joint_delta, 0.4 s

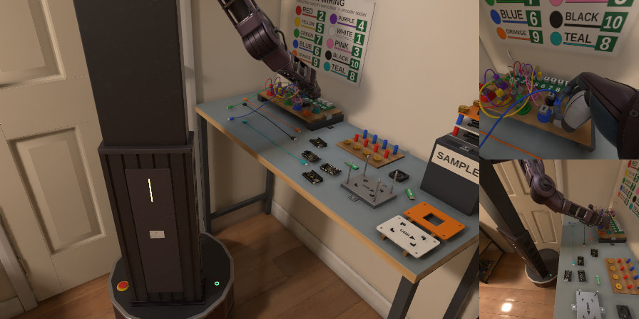R joints -27 31 29 60 118 -20 -33, 257 -533 911, 57 28 -78, 48 -88 4, 3, tips 15 28 90, 15 49 92, 6 38 52, -8 36 47, -18 35 42. Torso joints 926. Base. Camera -1058 -228 1446, 85 -4 -53, -4 -100 1

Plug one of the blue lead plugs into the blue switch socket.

R582497507397508443451497t502516491i503486491m500500500r500500500l499500500 B500500500
